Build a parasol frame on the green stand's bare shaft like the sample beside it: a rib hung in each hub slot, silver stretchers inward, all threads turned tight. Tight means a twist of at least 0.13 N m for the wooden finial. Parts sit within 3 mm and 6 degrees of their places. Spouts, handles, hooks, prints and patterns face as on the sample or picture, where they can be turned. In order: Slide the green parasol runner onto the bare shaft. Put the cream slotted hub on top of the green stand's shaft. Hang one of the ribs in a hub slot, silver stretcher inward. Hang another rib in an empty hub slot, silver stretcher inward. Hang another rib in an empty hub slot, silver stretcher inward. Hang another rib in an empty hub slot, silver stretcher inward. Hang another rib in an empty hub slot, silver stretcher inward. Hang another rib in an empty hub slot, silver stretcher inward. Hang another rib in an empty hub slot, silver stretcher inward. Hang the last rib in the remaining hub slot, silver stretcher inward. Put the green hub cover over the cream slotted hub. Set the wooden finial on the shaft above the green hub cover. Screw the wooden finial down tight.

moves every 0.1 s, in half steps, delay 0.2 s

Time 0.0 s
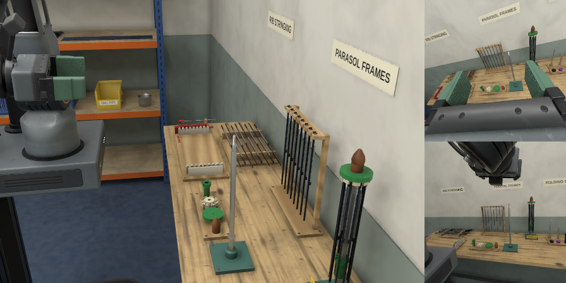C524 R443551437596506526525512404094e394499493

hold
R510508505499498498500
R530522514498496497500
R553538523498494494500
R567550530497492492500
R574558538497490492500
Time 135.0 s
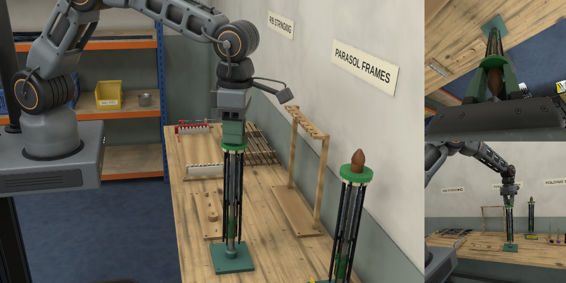C524 R513587449501600500477501403030e438515483

R500500500499394503500
R500500500499394503500
R501500502500392500500
R500500500502392499500
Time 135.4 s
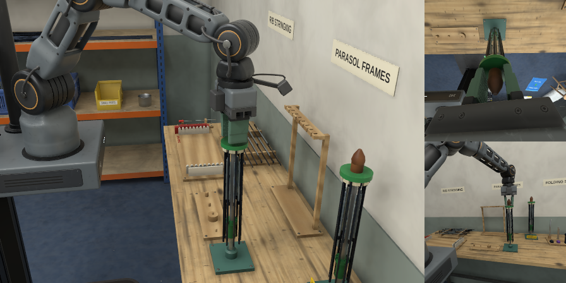C524 R513586448501600500541500409030e438515483

R500500500501394502500
R500500500501394502500
R500500500500392500500
R500500500500392500500
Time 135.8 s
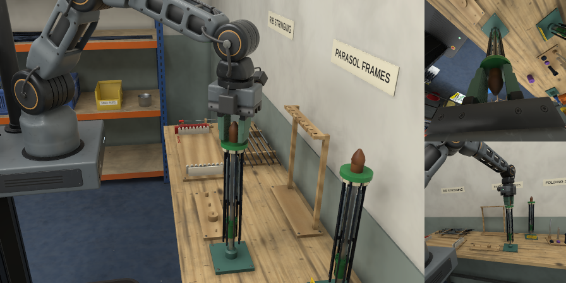C524 R513586449501600500595499467030e438515483

R500500500500394500500
R500500500501392502500
R500500500501392502500
R500500500500394500500
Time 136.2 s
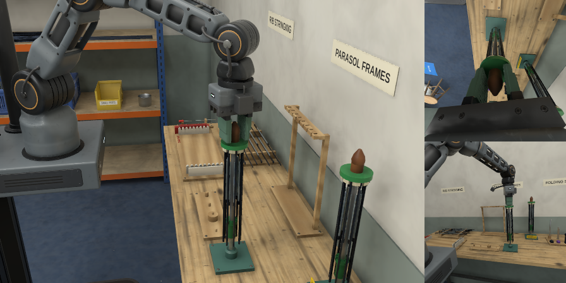C524 R513586449501600500588499547030e438515483

R500500500500394500500
R500500500500392500500
R500500500500394500500
R500500500500394500500
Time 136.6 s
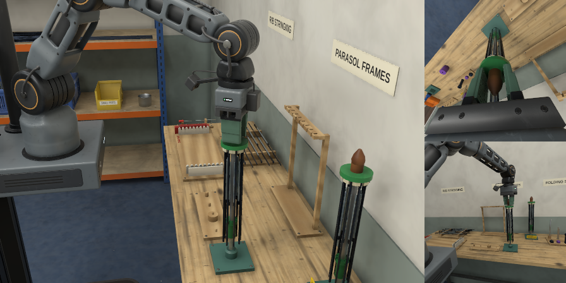C524 R513586449501600500525499597030e438515483

R500500500499394503500
R500500500499392503500
R500500500500392500500
R500498500500392500500
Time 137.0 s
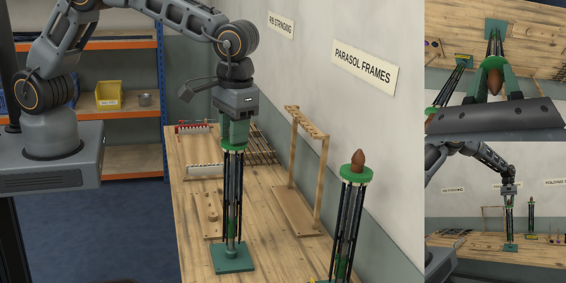C524 R513586449501600500446500584030e438515483

R500500500500394500500
R500500500501394502500
R500500500501394502500
R500500500500392500500
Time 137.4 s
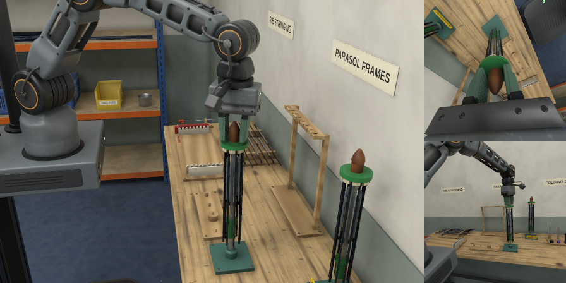C524 R513586449501600500402501518030e438515483

R500500500500392500500
R500500500500418500500
R500500500500462500500
hold
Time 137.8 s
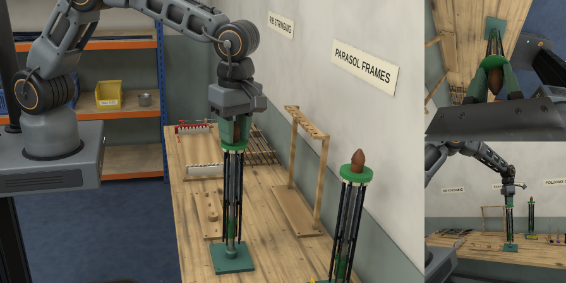C524 R513586449501600500415501448030e438515483

hold
R500500500500500500488
hold
hold
hold
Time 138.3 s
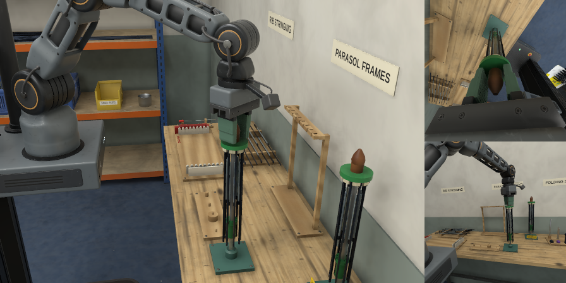C524 R513586449501600500432501427030e438515483

hold
hold
R500500500500524500495
R500500500500566500500
R500500500500594500500
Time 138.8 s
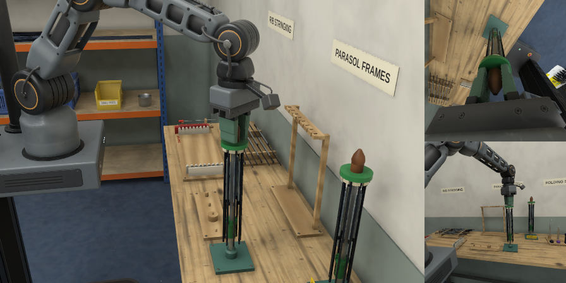C524 R513586449501600500432501427023e438515483

R500500500500602500500
R500500500499602498500
R500500500499604498500
R500500500499604498500
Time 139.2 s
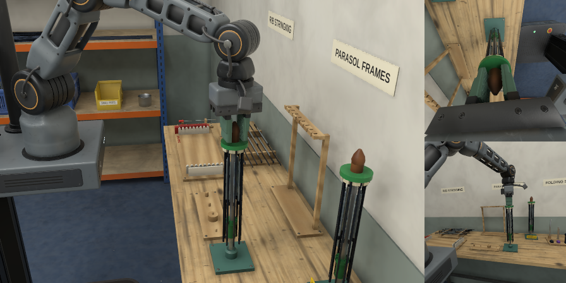C524 R513586449501600500402501481023e438515483

R500500500499604498500
R500500500499604498500
R500500500499604498500
R500500500499602498500
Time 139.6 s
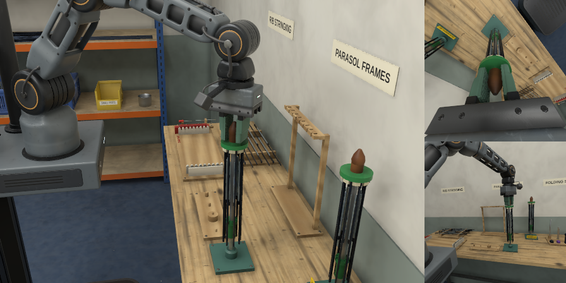C524 R513586449501600500418501557023e438515483

R500500500499602498500
R500500500499604498500
R500500500499604498500
R500500500499602498500
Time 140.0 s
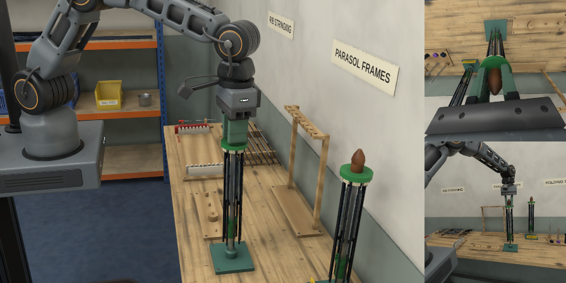C524 R513586449501600500483500598023e438516483

R500500500500604500500
R498500501500604500500
R500500500499602498500
R500500500499602498500
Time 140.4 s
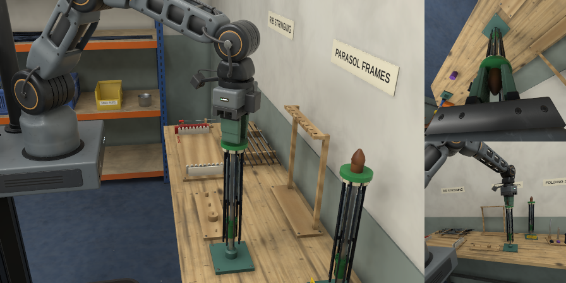C524 R513587448501600500558499581023e438516483

R500500500499604498500
R501500502500604500500
R501500502499602498500
R501500502499602498500
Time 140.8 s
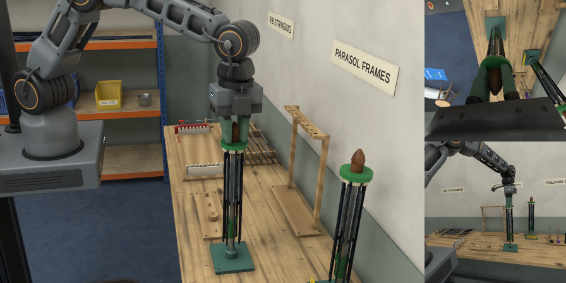C524 R513587448501600500599499515023e438516483

R501500502501604497500
R501500502501604497500
R501500502499604498500
R501500502499592498500
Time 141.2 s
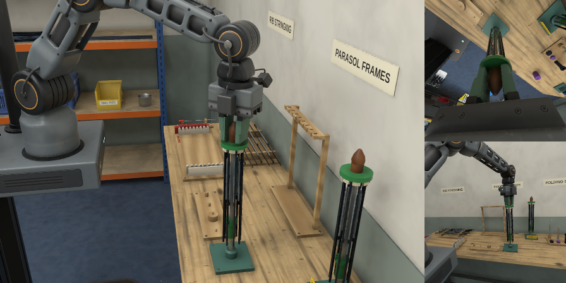C524 R513587448501600500580500440023e438516483

R501500502499570498500
R500500500500544500500
R500500500500518500500
hold
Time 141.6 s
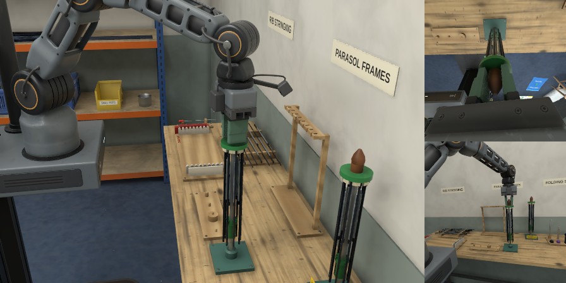C524 R513587448501600500525500403023e438515483

hold
R501500502500524500500
R501500502500542500500
R500500500500530500504
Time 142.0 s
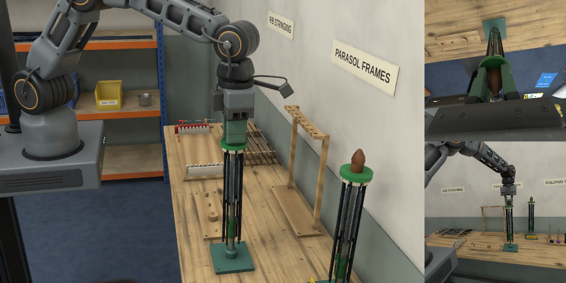C524 R513587448501600500517500402023e438515483

hold
hold
hold
hold
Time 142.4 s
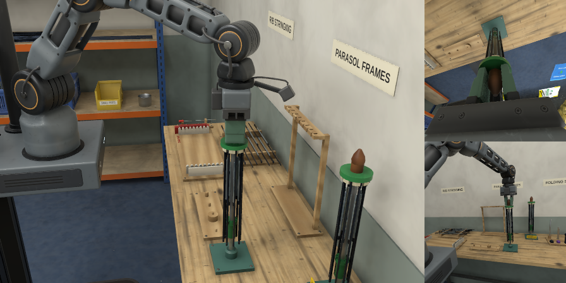C524 R513587449501600500498500400023e438516483

hold
R498500501500510500500
R498500501500518500500
R498500501500514500500
hold
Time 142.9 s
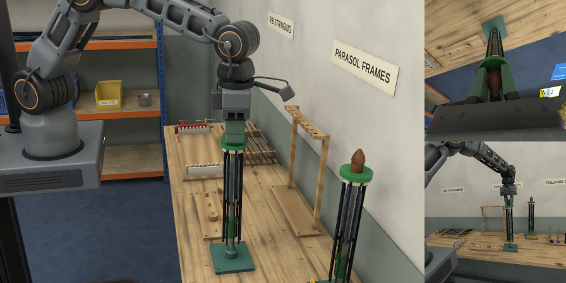C524 R513587448501600500495500400023e438516483

hold
R500500500500502500514
hold
hold
hold
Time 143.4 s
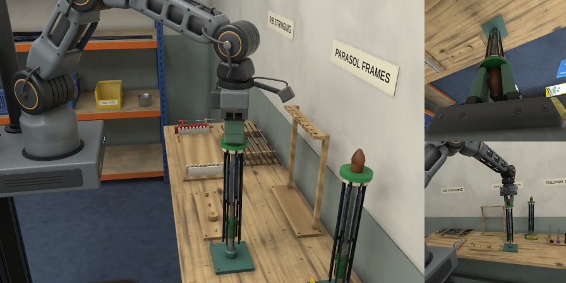C524 R513587449501600500490501401023e438515483

hold
hold
R500496500500500500524
R500474500
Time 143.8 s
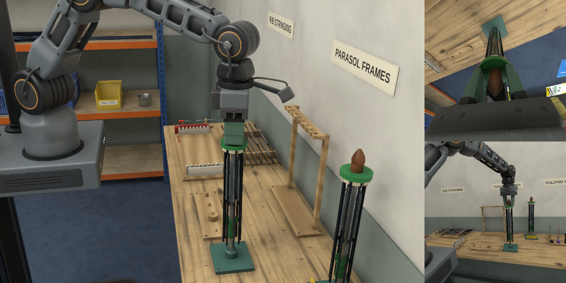C524 R513587449501600500489501401037e438516483

R498446501
R485422507
R472410511
R467420512
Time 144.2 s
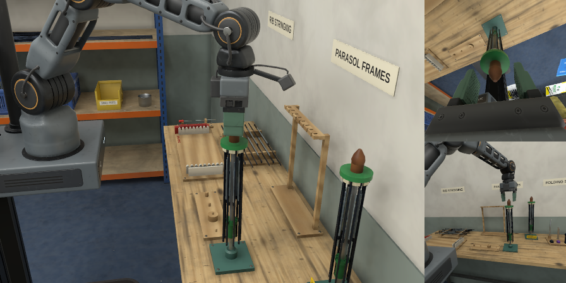C524 R513579449501600501489501401061e437514484

R472442511
R485472507
hold
hold
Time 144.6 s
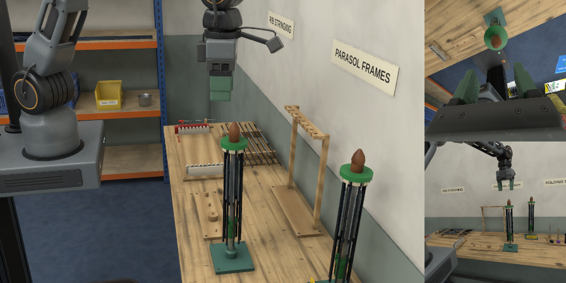C524 R506563451502600500489501401061e430509487

hold
hold
hold
hold
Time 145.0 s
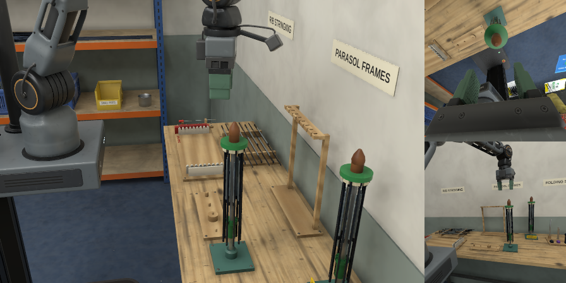C524 R506563451501600501489501401061e429509487

hold
hold
hold
hold
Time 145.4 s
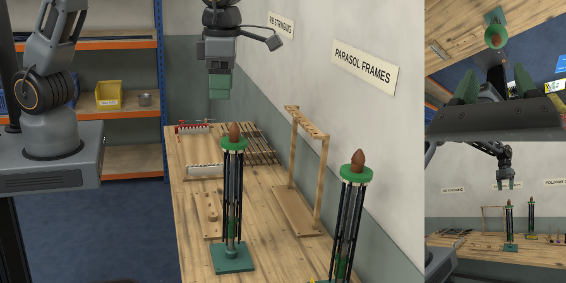C524 R506563451501600501489501401061e429509487

hold
hold
hold
hold
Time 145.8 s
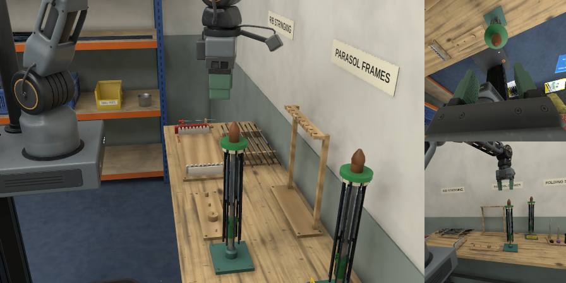C524 R506563451501600501489501401061e429509487

done
